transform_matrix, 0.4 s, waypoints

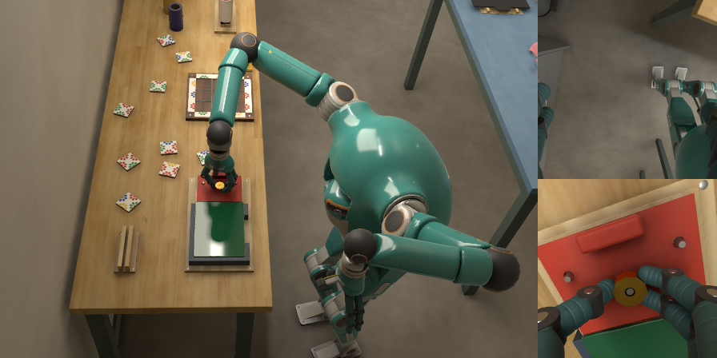R 448 -182 58, 0 0 -100, -86 50 0, 18, tips 0 -17 145, 12 18 146, -12 17 146. L 299 378 241, 0 0 -100, 0 -100 0, 126, tips 0 75 145, 12 -74 147, -12 -74 147. Base. Camera 768 955 1518, -25 -59 -77, -95 31 7
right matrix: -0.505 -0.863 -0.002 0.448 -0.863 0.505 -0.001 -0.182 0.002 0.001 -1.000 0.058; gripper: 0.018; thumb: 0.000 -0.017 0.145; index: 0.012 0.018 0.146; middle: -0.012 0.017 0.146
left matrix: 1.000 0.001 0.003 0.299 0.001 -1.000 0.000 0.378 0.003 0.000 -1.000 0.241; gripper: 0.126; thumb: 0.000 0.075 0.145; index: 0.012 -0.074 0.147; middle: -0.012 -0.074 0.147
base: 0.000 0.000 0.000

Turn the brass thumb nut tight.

right matrix: -0.992 -0.125 0.003 0.448 -0.125 0.992 -0.003 -0.183 -0.003 -0.003 -1.000 0.058; gripper: 0.002; thumb: 0.000 0.008 0.132; index: 0.012 -0.003 0.138; middle: -0.012 -0.002 0.138
left matrix: 1.000 0.000 0.001 0.298 0.000 -1.000 -0.001 0.378 0.001 0.001 -1.000 0.240
